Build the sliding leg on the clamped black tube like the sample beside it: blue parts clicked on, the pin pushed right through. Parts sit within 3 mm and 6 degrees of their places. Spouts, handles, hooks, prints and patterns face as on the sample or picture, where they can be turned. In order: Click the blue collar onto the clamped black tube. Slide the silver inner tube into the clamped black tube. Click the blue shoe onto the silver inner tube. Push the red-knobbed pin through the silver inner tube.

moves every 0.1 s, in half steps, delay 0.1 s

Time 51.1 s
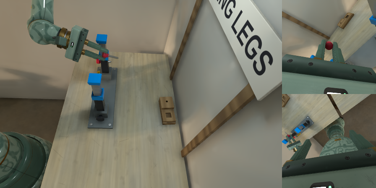C556 R456530266500600500463500407110e418485205 L477613364594535492465586462020e434538414

L433554432518516471500e535644441
L436556426519516469500
L440556425518516471500
L447556419516518473500
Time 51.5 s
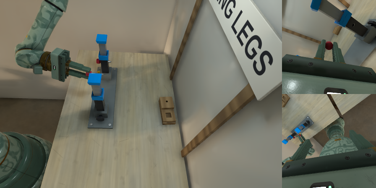C556 R456531266500600500463500407110e418485205 L463624350597516483481596478020e442568402

L453554420516516475500
L463542435514512479500
L474530454511510487500
L486516475506506495500
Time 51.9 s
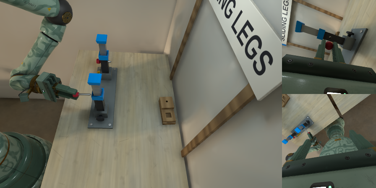C556 R456530266500600500463500407110e418485205 L453635334596500473498600491020e437588389

L497504492
hold
hold
L516496503500500502500
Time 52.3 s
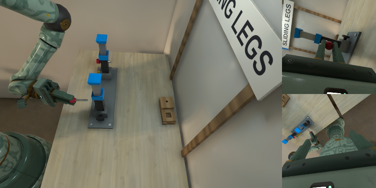C556 R456530266500600500463500407110e418485205 L452637331596498471500600494020e436591387

L530494507500500504500
L534496505500500504500
L530496503
L528498500
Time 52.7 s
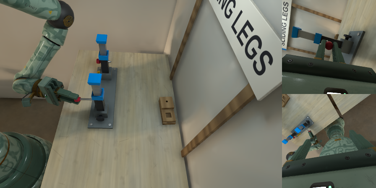C556 R456530266500600500463500407110e418485205 L457637332596500471498600493020e439588388

L528498500
L528500500
L528498500
L528498500
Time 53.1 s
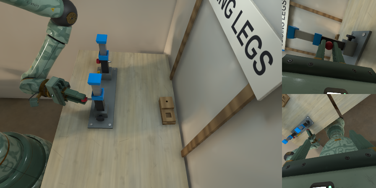C556 R456530266500600500463500407110e418485205 L463637332596500471498600493020e443586388

L526498500
L526500500
L526500500
hold
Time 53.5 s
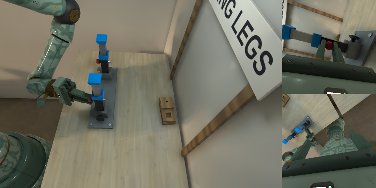C556 R456530266500600500463500407110e418485205 L469637332596500471498600493020e445584388

hold
L510498501
hold
hold
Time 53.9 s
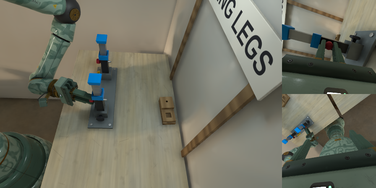C556 R456530266500600500463500407110e418485205 L469637332595501470497600494020e446584388

L506498501
L504500500500500500510
L502500500
hold
hold
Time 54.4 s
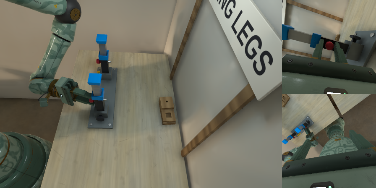C556 R456530266500600500463500407110e418485205 L470637332595501470497600494030e446583388

L496498502
L478498504
L455498508500500500540
L431492512500500500540e467516509
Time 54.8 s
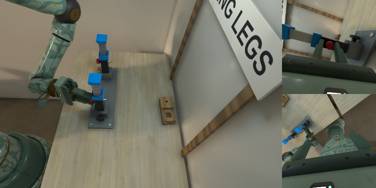C556 R456531266500600500463500407110e418485205 L468636332595501470497600494030e445584388

L416484517500500500532e461514513
L426482516e458510517
L449484512e464504519
L475488506
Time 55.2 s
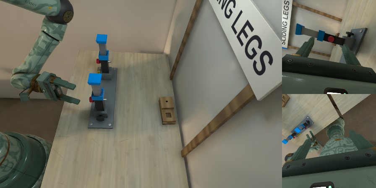C556 R456530266500600500463500407110e418485205 L453634335596501470497600494080e437586391

L492494501
hold
hold
hold
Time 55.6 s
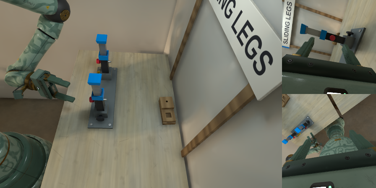C556 R456530266500600500463500407110e418485205 L450633336595501470497600494080e435586393

hold
L500500500
hold
hold
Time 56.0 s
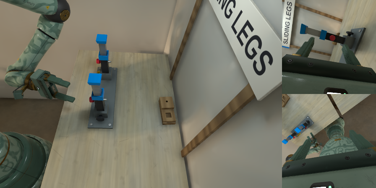C556 R456530266500600500463500407110e418485205 L450633336595501470497600494080e435586393

hold
hold
hold
hold
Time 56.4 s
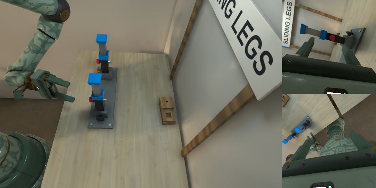C556 R456530266500600500463500407110e418485205 L450633336595501470497600494080e435586393

done
